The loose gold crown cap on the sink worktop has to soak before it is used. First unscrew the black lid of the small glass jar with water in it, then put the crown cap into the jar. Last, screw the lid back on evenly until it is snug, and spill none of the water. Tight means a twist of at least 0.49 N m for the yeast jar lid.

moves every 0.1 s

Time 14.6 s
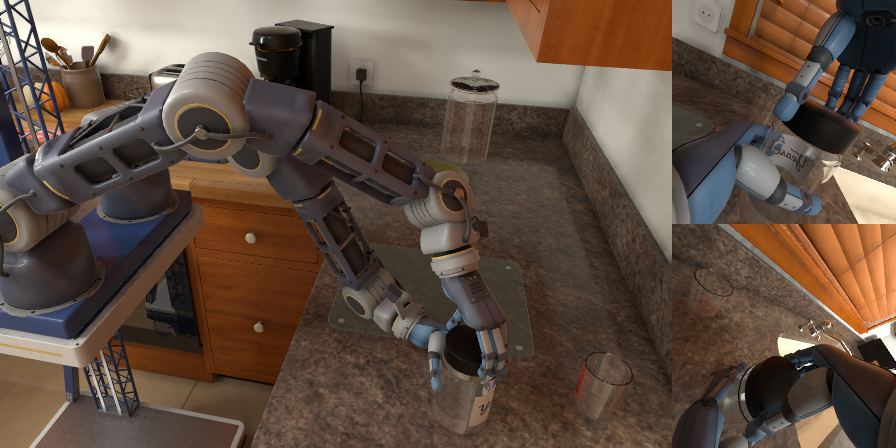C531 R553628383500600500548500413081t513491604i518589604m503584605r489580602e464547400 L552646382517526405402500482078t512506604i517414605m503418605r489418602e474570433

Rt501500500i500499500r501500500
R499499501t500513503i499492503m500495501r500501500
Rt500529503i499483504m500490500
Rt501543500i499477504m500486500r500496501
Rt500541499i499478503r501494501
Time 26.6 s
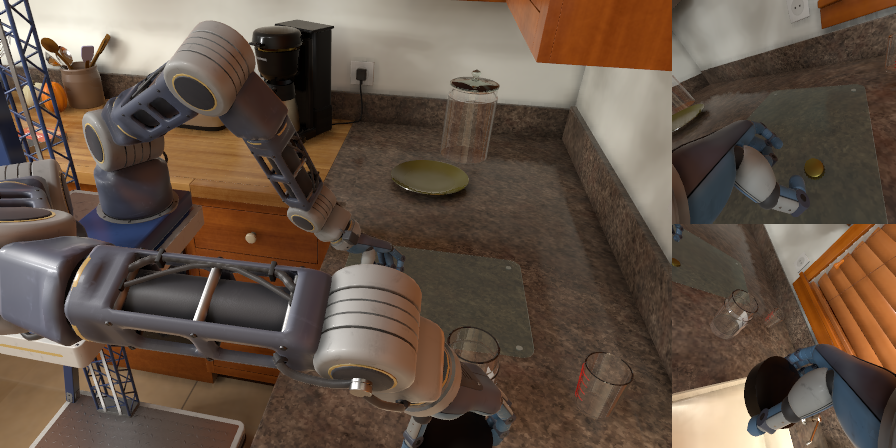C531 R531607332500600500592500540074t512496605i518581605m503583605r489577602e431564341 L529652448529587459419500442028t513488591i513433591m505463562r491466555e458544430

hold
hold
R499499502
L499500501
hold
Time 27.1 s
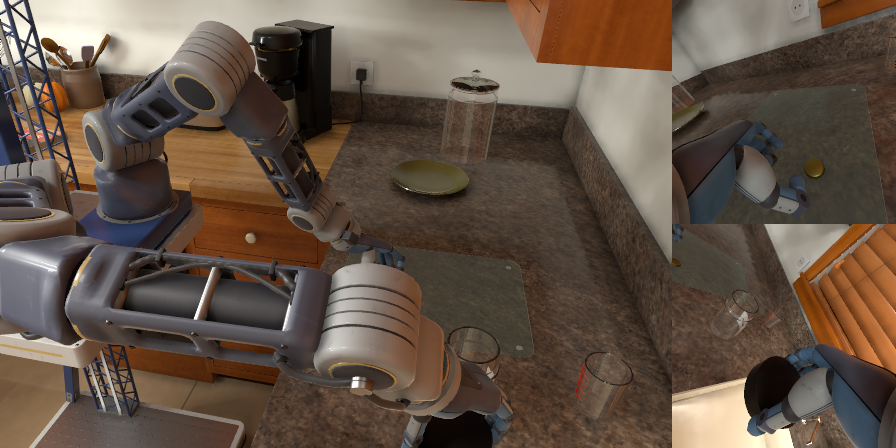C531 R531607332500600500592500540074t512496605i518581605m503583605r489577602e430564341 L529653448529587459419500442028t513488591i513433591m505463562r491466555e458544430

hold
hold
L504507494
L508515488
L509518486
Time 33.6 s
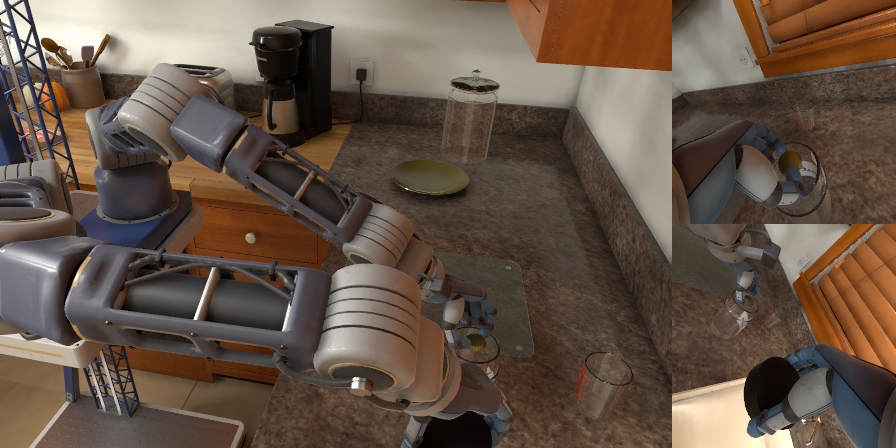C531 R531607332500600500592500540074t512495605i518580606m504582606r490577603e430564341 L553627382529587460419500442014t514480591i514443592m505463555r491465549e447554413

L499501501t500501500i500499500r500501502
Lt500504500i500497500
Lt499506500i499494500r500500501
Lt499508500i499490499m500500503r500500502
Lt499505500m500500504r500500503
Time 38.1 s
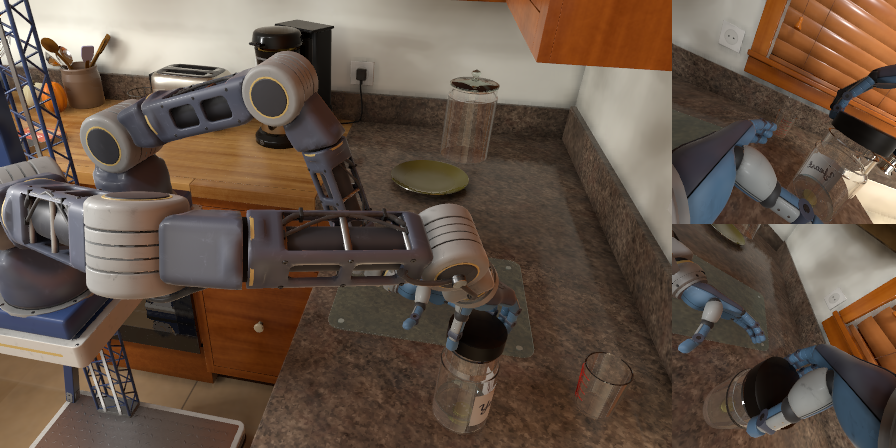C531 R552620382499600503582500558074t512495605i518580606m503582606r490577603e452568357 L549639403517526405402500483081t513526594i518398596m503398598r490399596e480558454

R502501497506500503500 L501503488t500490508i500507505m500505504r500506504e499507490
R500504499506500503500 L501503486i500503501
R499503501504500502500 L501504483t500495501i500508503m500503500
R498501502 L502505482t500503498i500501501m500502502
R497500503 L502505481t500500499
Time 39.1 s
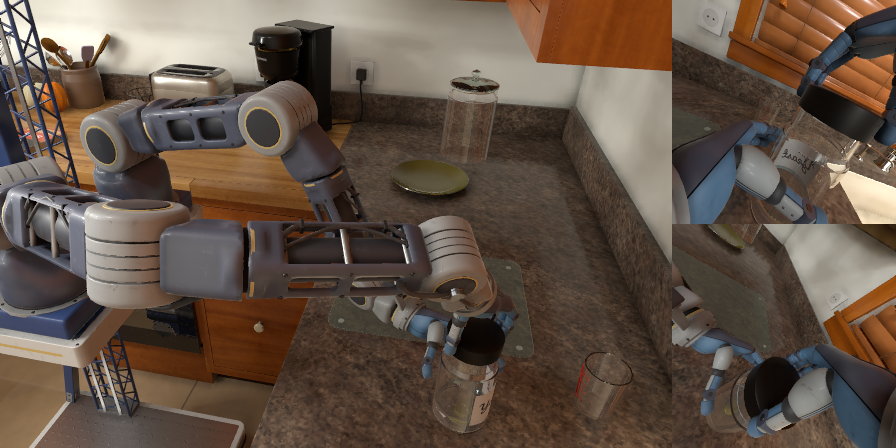C531 R552623383499600504581498558074t512495605i518580606m503583606r490577603e452570357 L552645386517526405402500483081t513518600i518404601m503404601r490402598e479567444

R498504501494500497500 L501502490
R498504501495500497500 L500502492
R499501501497500498500
L499499499
R499499500
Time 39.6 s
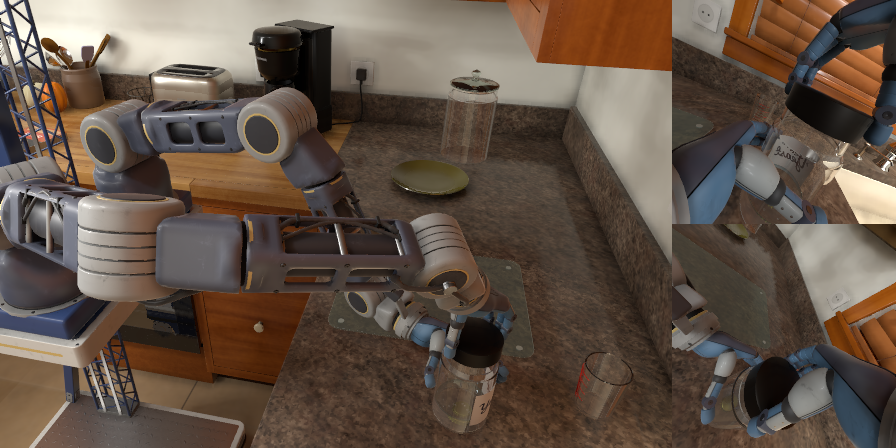C531 R552624383503600498581499558074t512495605i518580606m503583606r490577603e451568356 L553646382517526405402500483081t513517599i518404600m503403601r490402598e479569443

hold
hold
hold
hold
R499499501 L500498502
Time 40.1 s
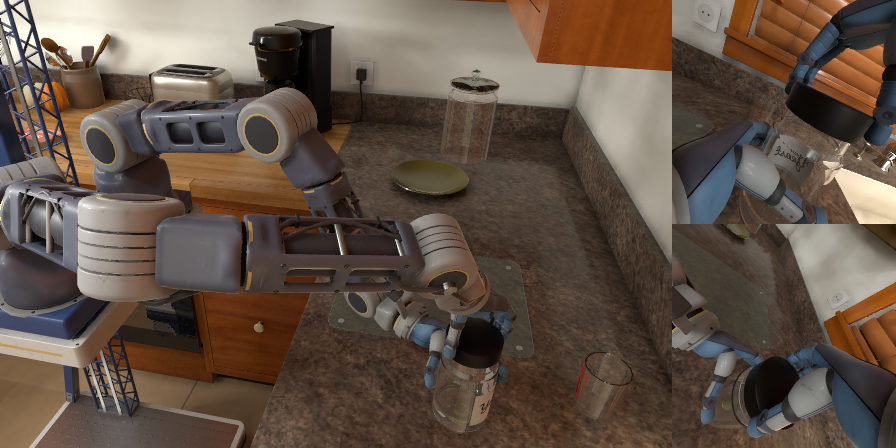C531 R552624383503600498581499558074t512495605i518580606m503583606r490577603e451568356 L553646382517526405402500483081t513517599i518404600m503403601r490402598e479569443

hold
hold
hold
R500502501500500501500 Lt500496503i500507504m500505503r500505503
R500506501501500502500 L498499501
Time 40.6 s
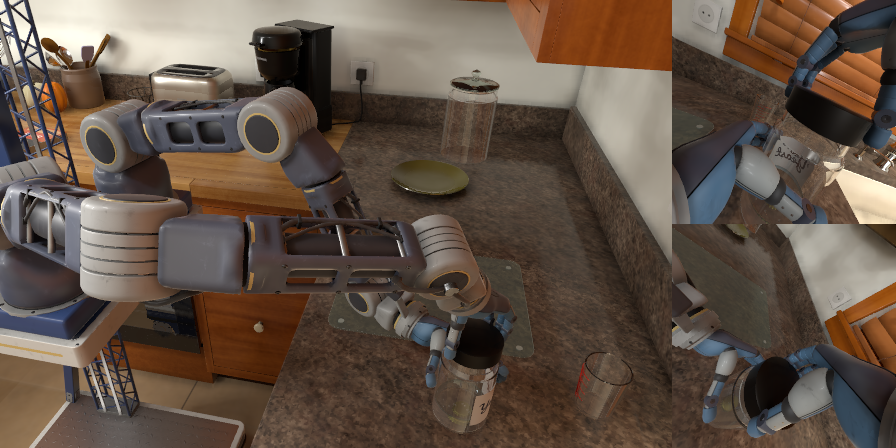C531 R552625383502600498581500558074t512495605i518580606m503583606r490577603e451568357 L553646383517526405402500483081t513516601i517406602m503405603r490405599e479569443

R499507501e503509500 Li500508504m500506503r500505503
R499505501500500500500e501507499 Lt500494502i500507502m500506501r500506502
Lt500498501m500506501r500506501
hold
Lm500506500r500506500
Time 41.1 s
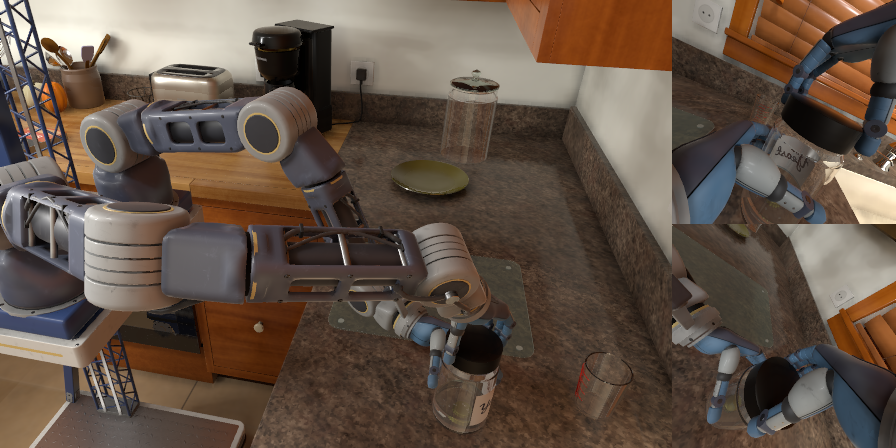C531 R552627383501600499581500558074t512495605i518580606m503583606r490577603e452571356 L553646383517526405402500483081t512514602i517414605m504414605r490413602e479569443

Rt501537500m500483499 Lm500505500r500506500
Lm500505500r500506500
Lm500505500r500506500
Lm500505500r500506500
Lt500482505i500510502m500504500r500503501
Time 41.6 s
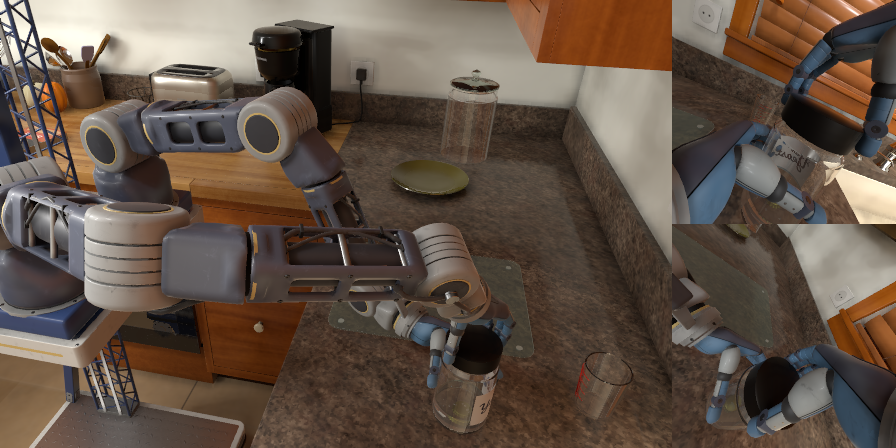C531 R552627383501600499581500558074t512495605i518580606m503582606r490577603e452571356 L553646383517526405402500483081t512515602i517415605m504419605r490420602e479569443

Lt501465505i500519502m500508500r500505501
R499499500499502501500 Lt502452502i500525501m500512499r500507501
R499499501500512501500 Li499522501m500513499
R499499501500524500500 Lt501459501i499522501m500514499
R499500501499532500500 Lr500508501
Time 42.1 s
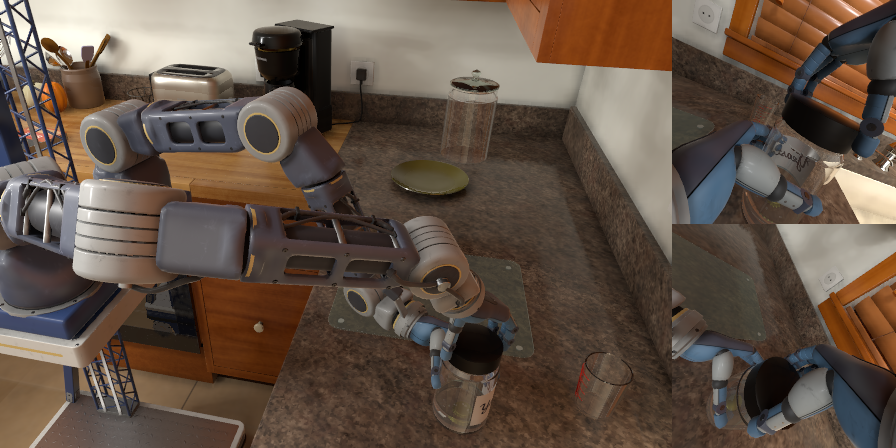C531 R552628383501600499593500537074t512495605i518580606m503583606r490577603e451565358 L553646383517526405402500483076t513507604i517419606m503419605r489419602e479569443

R500500501499536500500 Li500523501
R499500501500538501500e509456543
R499500501500538501500
R499500500499538500500
R499499500499541500500e517485551
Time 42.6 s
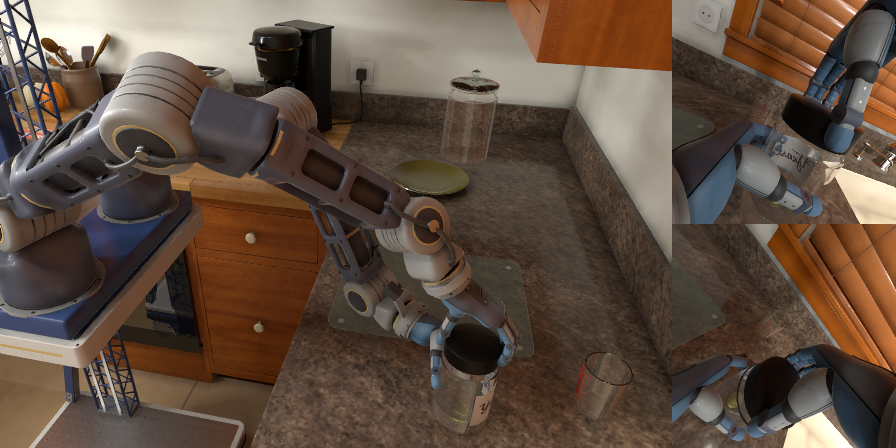C531 R553628383500600499595500469074t512495605i518580606m503583606r490577603e455543381 L553646383517526405401500483075t512507604i518419606m503420605r489419602e479569443

R500499500499547501500
R500499499499548501500
R499499500499542500500
R498499500500530500500t501521502i499488501m500490500r500497500
R498499500500515500500t500502500i500499500m500499500r500499500
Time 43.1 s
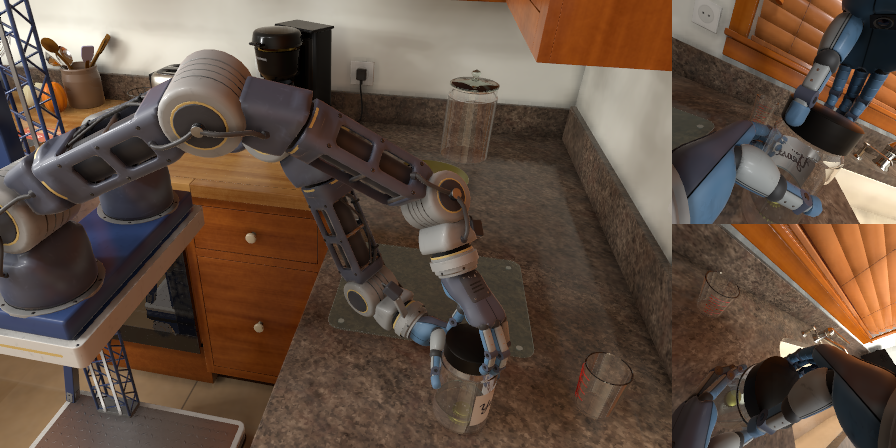C531 R553628383499600499553500415075t513495605i518581605m503583606r490577603e463546399 L553646383517526405401500483075t512507604i518419606m503420605r489419602e479569443

R498499501500505500500t500498499i500502500m500502500r500502500
Rt499496498i500503500m500504500r500504500
Rt499492497i500509498m500509498r500508500
Rt500491496i499511496m500509497r500514498
R499499500t500496499i499510496m500506498r500512497 Lt501461501
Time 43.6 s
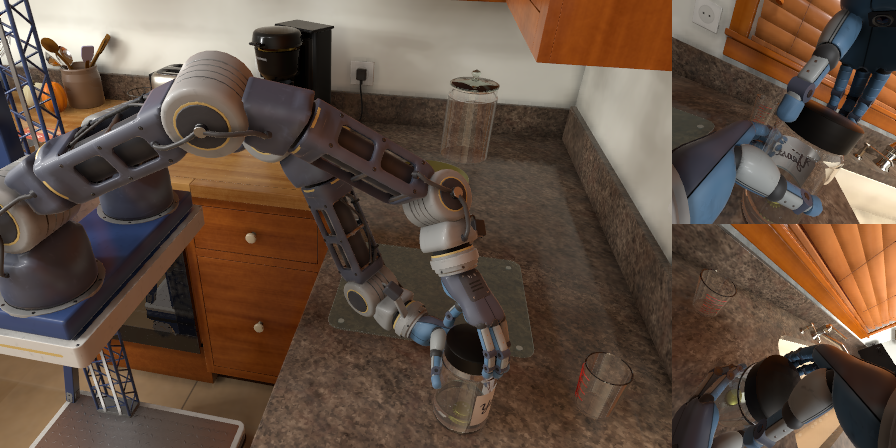C531 R553628383499600499551500414081t512486601i518592603m503593603r490590602e464547400 L553646383517526405402500483075t513507604i518419606m503420605r489419602e479569443

Ri499504498m500502499
R499499500500495500500i500499500
R499500501501483499500t501500500i500498501
R499500501501469499500
R498500501501457499500e482489464
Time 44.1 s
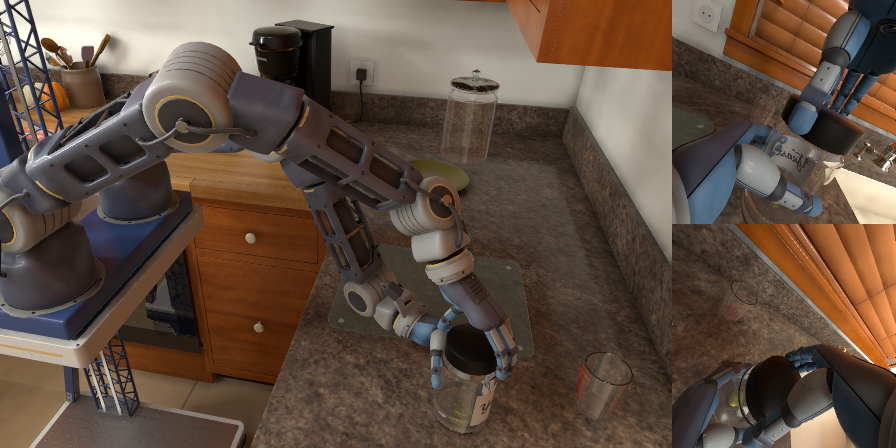C531 R553628383499600500577500436081t513486601i518593602m503594603r490594600e461543396 L553646383517526405402500483075t512507604i518419606m503420605r489419602e479569443

R497499501501452500500 Lt500462501r501508500
R497499501501456500500
R498499501500461500500
R498499501500463500500
R498499500501463499500
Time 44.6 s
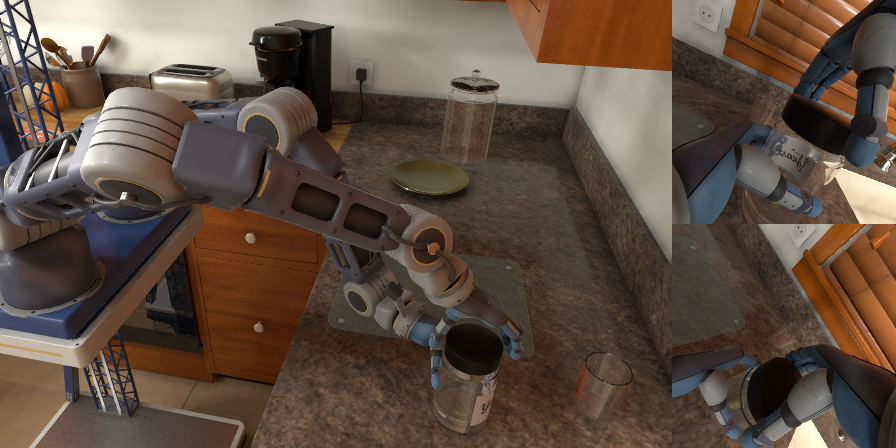C531 R552628384499600499600501509081t513486601i518593602m503594603r490594600e453549370 L553646383517526405402500483075t512507604i518419606m503420605r490419602e479569443

R497499499501463500500e492553455
R497498499501464500500
R498498499501465500500i500499500m500499500
R498499500501474499500t500504502i500494503m500495502r500496502
R498500501500488499500
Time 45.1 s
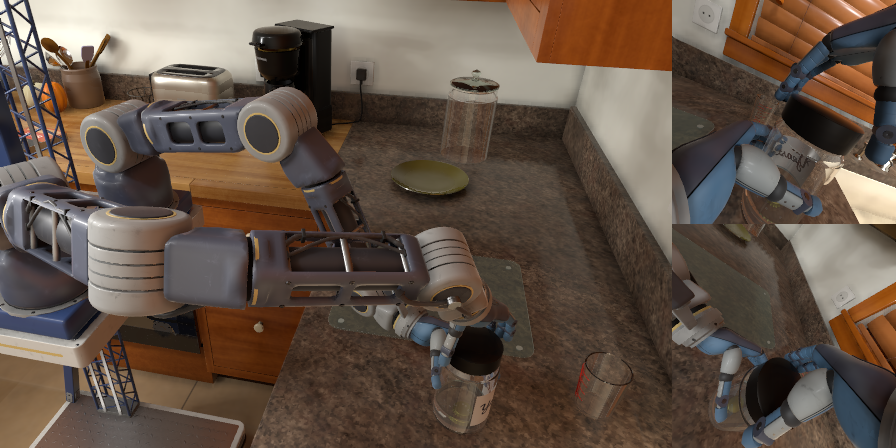C531 R552628383500600501579499561081t513487602i518590604m503591604r490592601e452572356 L553646383517526405402500483075t512507604i518419606m503420605r490419602e479569443

Rt500505502m500496502r500496502
R499499501t500505502i500496502m500496501r500496501
Ri500501500m500494500r500494500
Rt500498500 Lt500463501i499523501m500514500
Rm500495500r500495500
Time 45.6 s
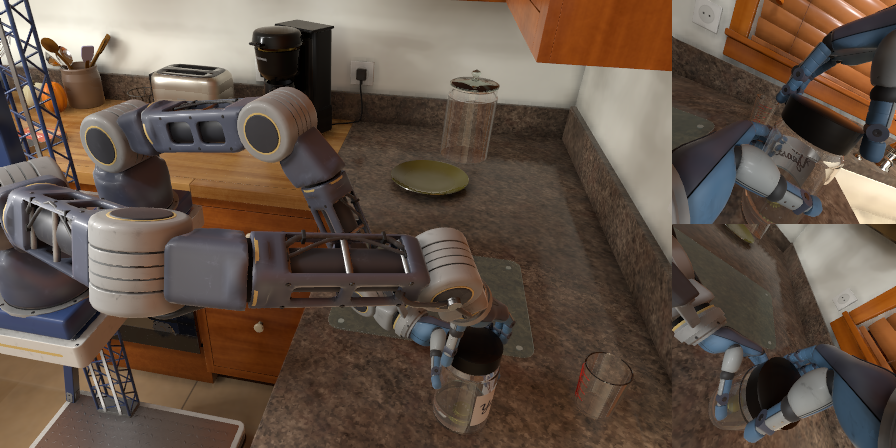C531 R551628383500600500579500561081t513490603i518589604m503584605r490584602e452573356 L553646383517526405402500482075t512507604i517419606m503420605r490419602e479569443

Rm500495500r500494500
Rt500512503i500496501m500497500r500498500
Rt500529504i499487503m500494500
Rt500537503i499483503m500491500r500501500
Rt499532502m500489500
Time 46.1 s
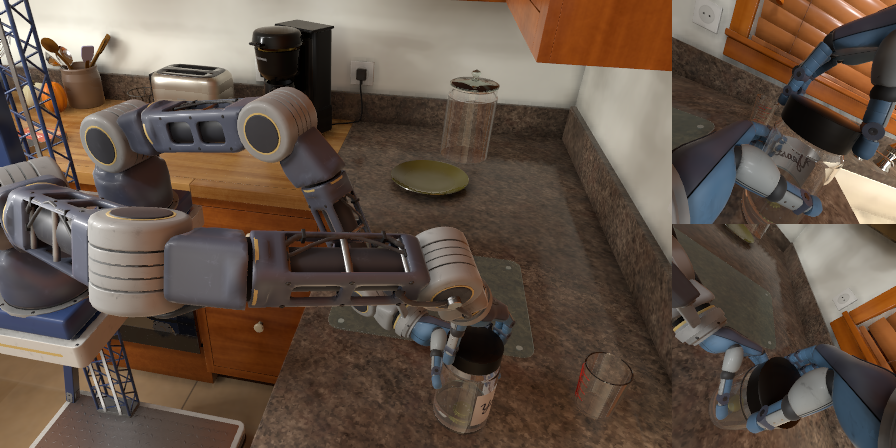C531 R551628383500600500579500561074t515498606i518585605m503584605r490582602e452572356 L553646383517526405402500482075t512507604i517419606m503420606r490420602e479569443

R500500501500507500500t499531500i500482503m501485500r500493501
R500500501500519500500t498530500i500482503m501484500r500492501
R500500501500529500500t499532500i499481503
R500501501500534500500t499533499m501484499e500459519
R500501501499536501500t499535499i499480502 Lt499464501r500509501
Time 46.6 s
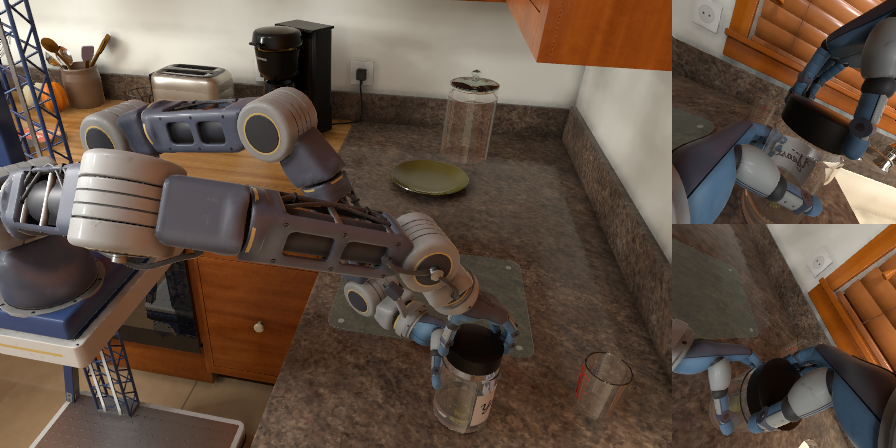C531 R552628384501600500596499528073t513497605i518584606m503582605r489580602e450559360 L553646383517526405402500483075t512507604i517419606m503420606r490420602e479569443

R500501500499537501500t500537498 L499499501
R500501499500538501500
R499501499500539501500t500539498i498481502m500484499e516476552
R499500499500544501500
R499500498499548501500 L499499501
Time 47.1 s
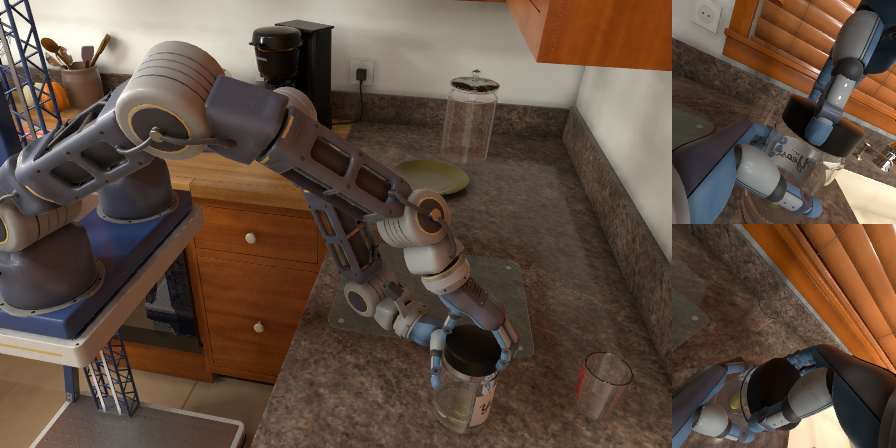C531 R553628384501600501586500448072t513499605i518583606m503583605r489580602e457542387 L553646383517526405402501483075t512508604i517420606m503420606r490420603e479569443

R499500499499544501500 Lt500464502r500507500
R498500500500537501500t500531500i499483503m501486500
R498500500500523501500t500512501i500494501m500495500r500498500
Rt500499500i500500501m500501500r500501500e505508501
Rt499498500i500501500m500503500r500503500
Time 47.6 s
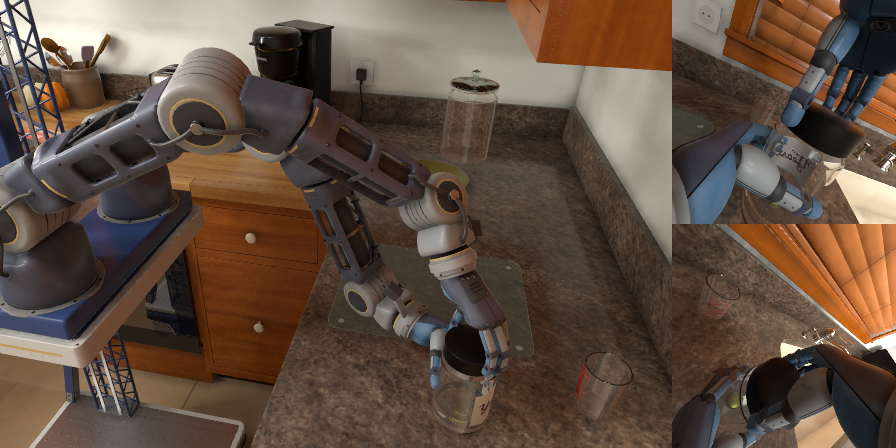C531 R553628383501600500555499417076t514496605i519585605m503584605r489581602e463546400 L553646383517526405402501483076t512509603i517420606m503421606r490420602e479569443

Rt499496499i500504499m500505500r500505500 L499499500
Rt499492497i499509496m500511498r500512498
Rt499490496i498509495m500508498
Rt499492496i498510494 L499499500
Rt499497498i499506496
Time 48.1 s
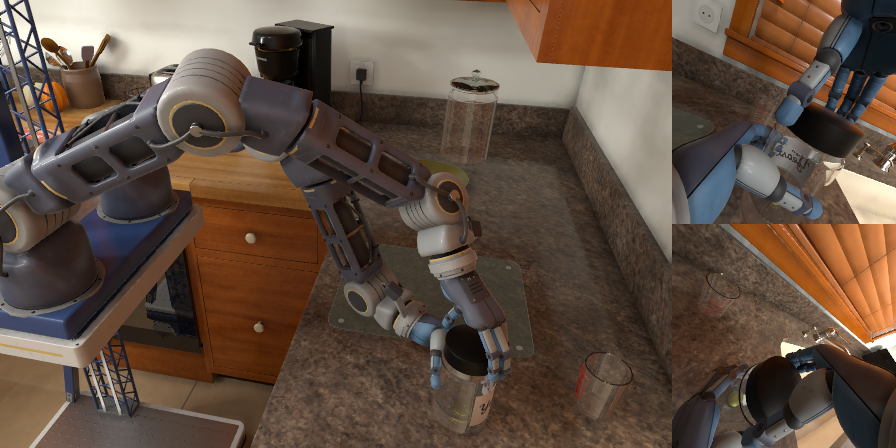C531 R553628383500600500555500417081t513485601i517594602m503594603r489593600e463546399 L553646383517526405402500483076t512509603i517420606m503421606r489420602e479569443

R499499501i500500499
Rt502500500
Ri501499500
R499499501500499500500t501500500i501504498
R499499501500489500500t499500500
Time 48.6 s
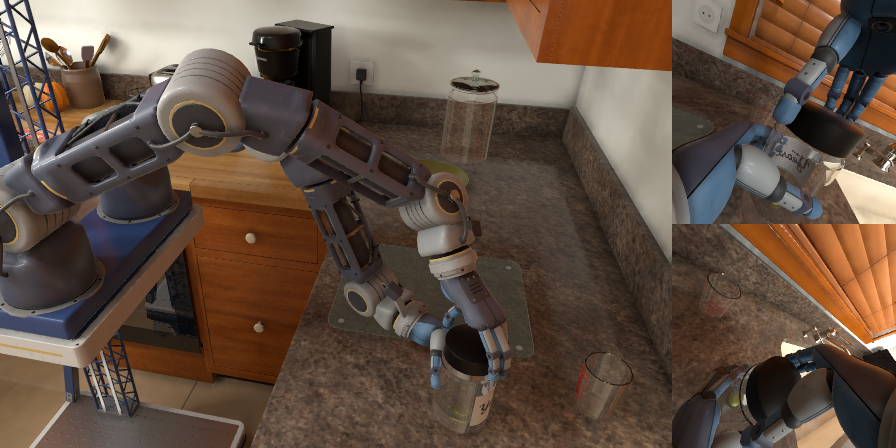C531 R553628383500600500557500418081t514486601i517592603m503594603r489594600e463546399 L553646383517526405402500483076t512509603i517420606m503421606r489420602e479569443

R498499501500477500500i501505497
R498499500500464500500i501505497
R498499501501454500500i500502498 Lt501464502i499521501r501508500
R497499501501454500500i500501499
R497499501500459500500i500500499e483517445
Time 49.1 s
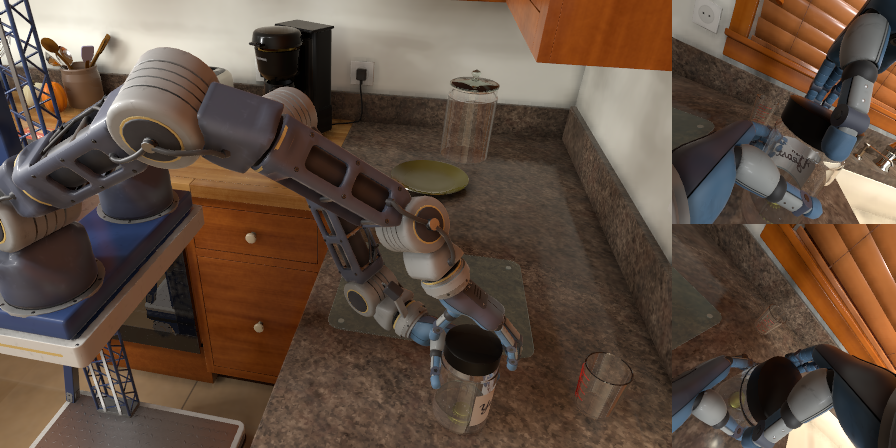C531 R552629384499600500597501477081t513485601i518592603m503594603r489594600e456542383 L553646383517526405402500483076t512509603i517420606m503421606r490420602e479569443

R498499501500462500500i500501499
R498498500501463499500i500503498
R498498499501463499500i500503498
R498498498501463500500 L499499501
R497499499501464500500
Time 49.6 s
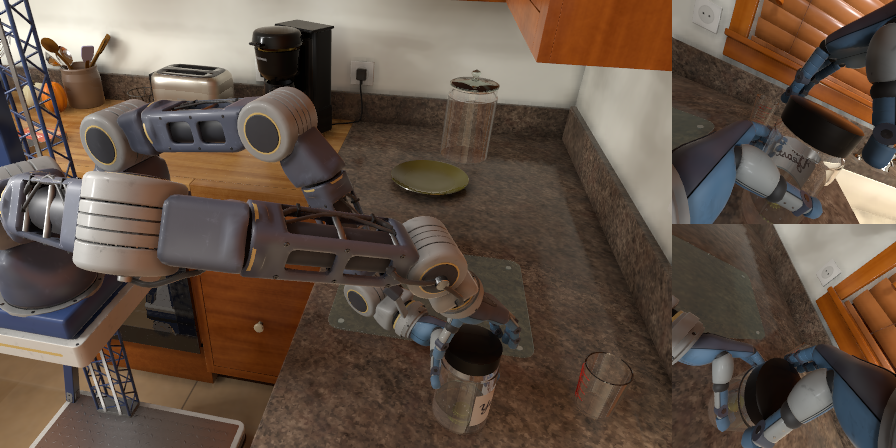C531 R552628384500600500590500544081t513485601i517590604m503594603r489594600e451563358 L553646383517526405402500483076t512509603i517420606m503421606r490420602e479569443

R497500500500470499500
R498500500500484499500
hold
Ri500505498
Ri501506497 L499499500t502465502r500508501
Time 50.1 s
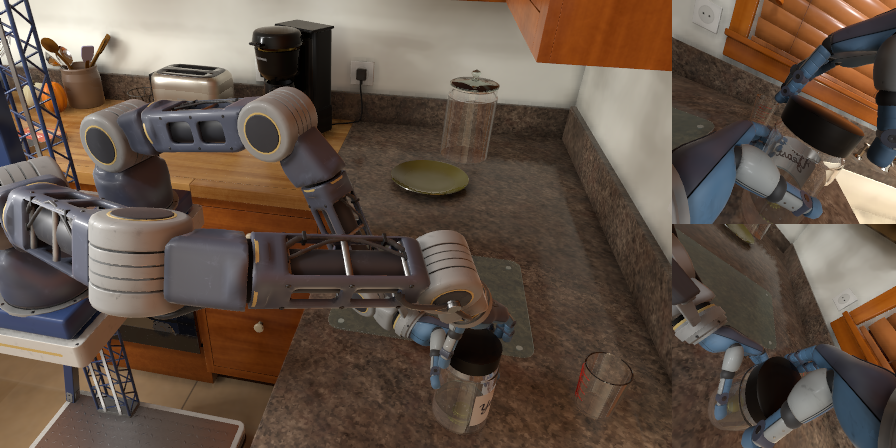C531 R551628383500600500579499562081t513485601i517592603m503594603r489594600e452573356 L553646383517526405402500483076t512509603i517420606m503421606r490420602e479569443

Ri500502498
hold
R499498501
hold
R499499501
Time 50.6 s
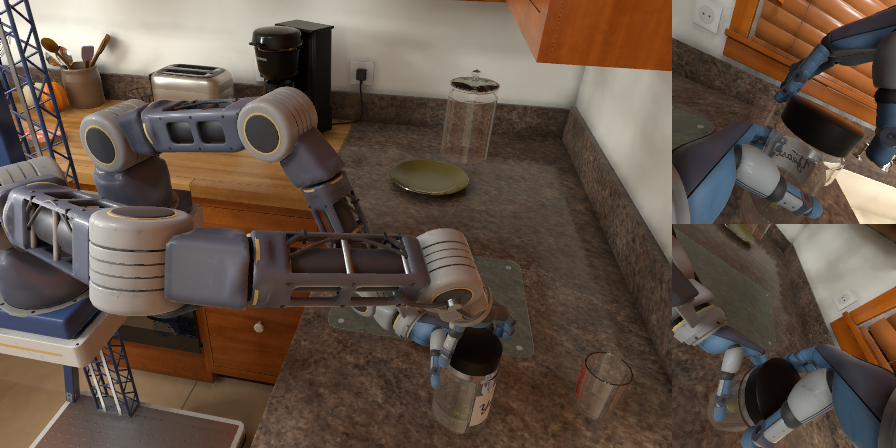C531 R552628384500600500579499562081t513485601i517590604m503594603r489594600e452572357 L553646383517526405402501482076t512508603i517420606m503421606r489420603e479569443

hold
R499499501
hold
hold
R499499500t500501501i500499500m500496502r500496502
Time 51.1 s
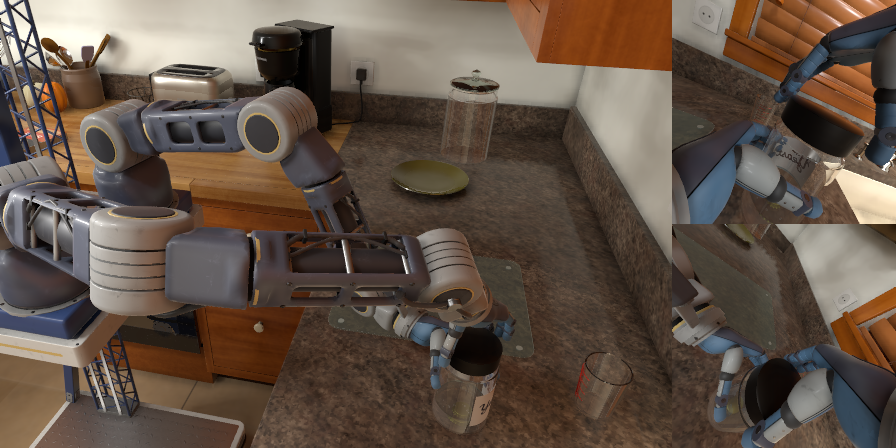C531 R552628384500600500579499562081t513485601i517590604m503594603r489594600e452572357 L553646383517526405402501482076t512508603i517420606m503421606r489420603e479569443

Rt500504503i500495502m500494502r500495502
R499499500i500495501r500495501
Rt500506502i501500500m500495500r500495500
Rt500502500m500495500r500495500
Rm500495500r500494500
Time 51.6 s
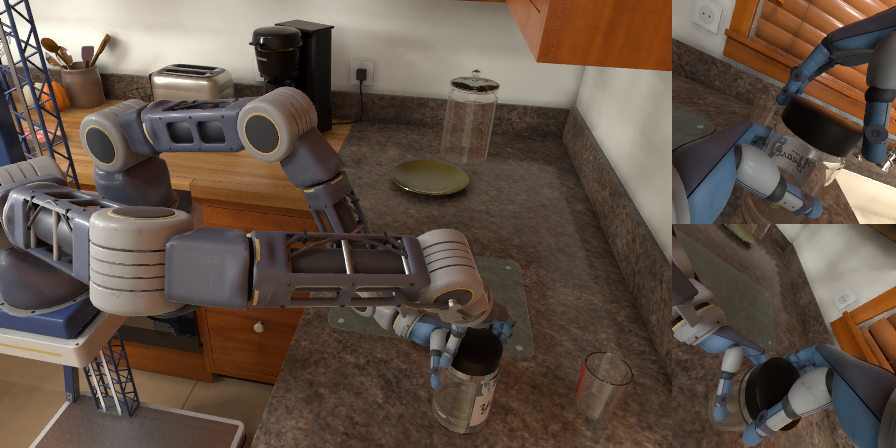C531 R552628383500600500579500562081t513488602i518587605m503585605r490585602e452572357 L553646383517526405402501482076t512508603i517420606m503420606r489420603e479569443

Ri500501500m500494500r500494500
Rt500502501m500495500r500494500
Rt500504502i500499500m500499500r500497500
Rt500512504i500494501m500498500
Ri500495502
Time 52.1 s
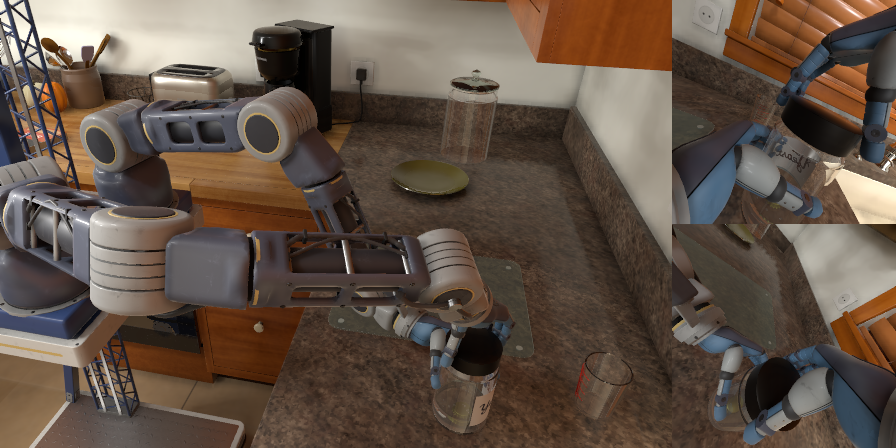C531 R552628383500600500579500562080t513490603i518584605m503582605r490579602e452572357 L553646383517526405402501482076t512508603i517420606m503420606r489420603e479569443

R499499501500508500500i500496501m500497500r500499500e497495499
R500499501500519500500t499507502r500497500
R501499501500529500500t500507502m500496501
R501500501499535500500t500508502i499497501r500496501
R500500501500537500500t501511503i499497501r500498501e506453534 L499499501
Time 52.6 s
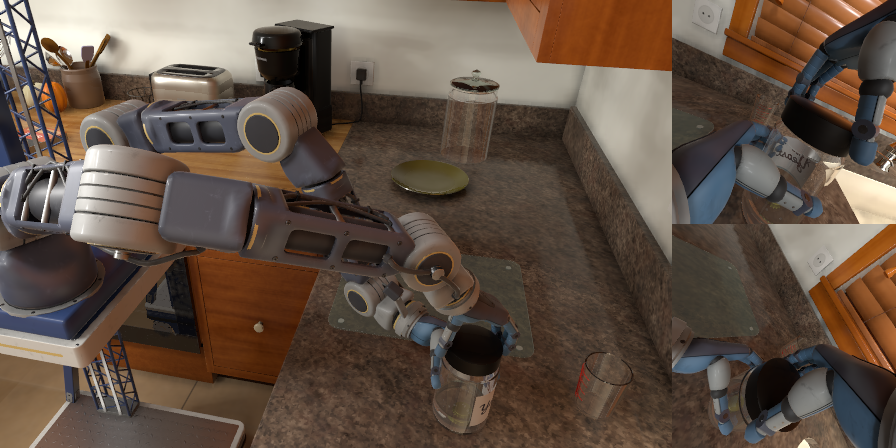C531 R552628384500600499598500520079t512491604i518584606m504582606r489579602e451559361 L553646383517526405402501483075t512508604i517420606m503420606r489420603e479569443

R500500501500537500500
R500500501500538500500t501512503i499494501m500495500
R500500500500541500500t501513503i500493502e517476555
R500500499500543500500t501514503i500492502m500494500
R500500499500540500500
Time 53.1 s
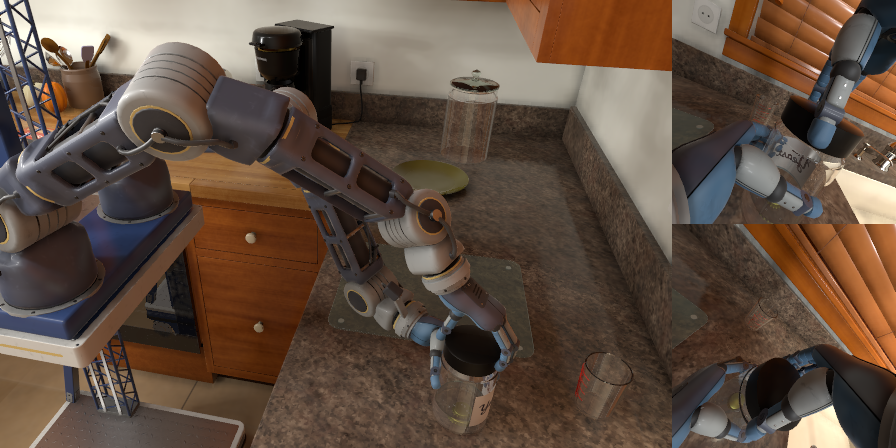C531 R553628383500600500586500449078t511493604i519584606m504582606r489579602e457542387 L553646383517526405401501483076t512508603i517420606m503421606r489420603e479569443

R499500500499534500500t501515503i499489502m499493500r501497500
R499500500499527500500t505517503m499492500
R498500500500521501500t508518504 Lt501465502i500521500r500506500
R498500500500516501500t511520504i497492501m498491500r500496500
R498500500500513501500t506519503i497492501m498489500r500494500 L500499501
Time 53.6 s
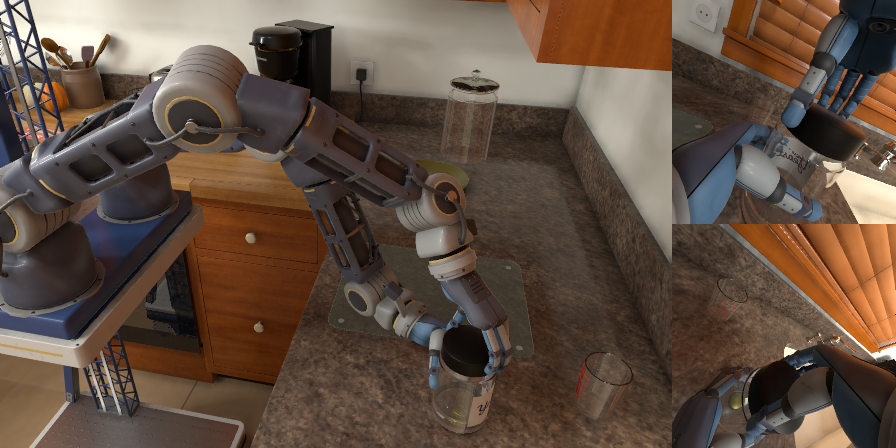C531 R554628384500600500560500420073t514495605i519579607m505582606r490580602e462545399 L552646383516526405401501484075t511510603i518422606m504422606r490421603e479569443

R497501499500509500500
Rt502520502i498492501m498488499r500492501
Rt498519501i499492500m498488499 Lt503463503i499517500m500510499r499506500
Rt497520501i499491500r501491501
Rt497521501m498487499
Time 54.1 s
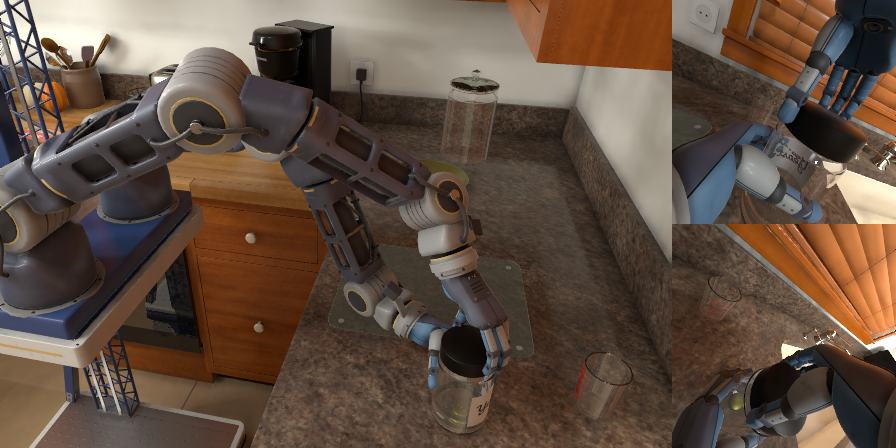C531 R554628383501600500556499417067t517500606i518577607m505581605r489580602e463546400 L552645383516526405401501484075t510510603i518423606m504422606r490421603e479569443

R497501500500506501500 Lt505463503
R497501499500513501500t496523501i499491501
R497501499500517501500
R496501498500519501500t500525501i499490501m497485499
R496502499501515501500t504527501 Lt507463503m499510499
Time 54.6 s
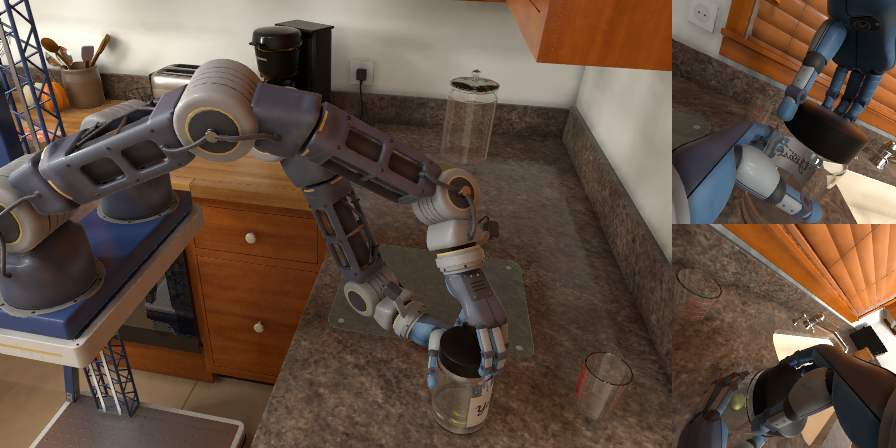C531 R554628383501600499536499407067t509499605i518576607m506582605r490582602e466550403 L552645382515526405401501485075t510510603i519423606m505422606r490421603e479569443

R496502499501509501500t506528501i499490501m497484499
Rt507530500i499489500
Rt508531500i498488500
Rt508528501i498489500m498484499r500490501 Lt508463503i497517500
Rt503512501i499495500m498493500r500496501
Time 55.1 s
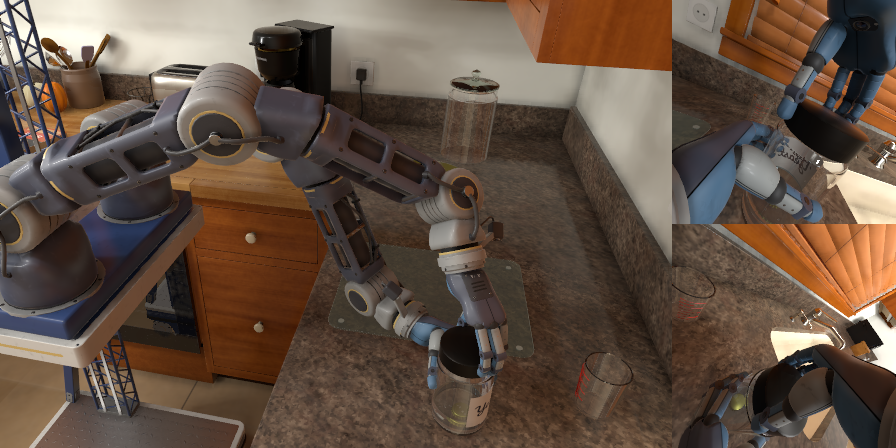C531 R554628383501600500533499406067t510499605i519575607m506582605r491582602e467551404 L552645382515526404401501485076t511511603i519423606m504422606r490421603e479569443

Rt499499500i500501500m500501500r500501500 Lt508466504i498515501m499509500
Rt499497499i500503500m499503500r500502500 Lt503485504i499507501m499504500r500503500
Rt499496499i499503500m499504500r500504500 Lt499500500i501500500m500499500r500499500
R496495500t500490495i499514495m498514495r499515495 Lt498502498i501498500m501497500r500497500
R497486500t504480489i498522489m498516493r499515494e498497496 Lt498503498i501496500m501495500r500495500
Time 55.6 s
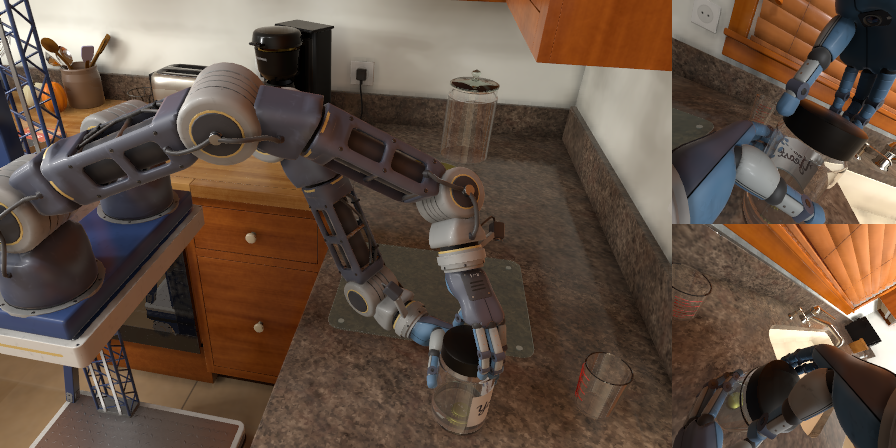C531 R553627382500600500531500405081t511490603i519586605m506592603r490592600e467551404 L553646383517526405401500483081t511514601i519420606m504420606r489420603e479569443

R498476501t502481489i498521488m498513493e496493496 L499497504t499508495i500484495m500480494r500484496
R498467500500501500500t500491495i499511494r499507496 L497495509t500516490i499474486m499478491r500477490e499495500
R491462497500505500500t499499499i499503499m499502499 L495493518t501511493i499480489m499484492
R482462492500509500500i500499501 L493492524t502505496i499489492m499490493r500488493
R477466490500512500500 L492488533
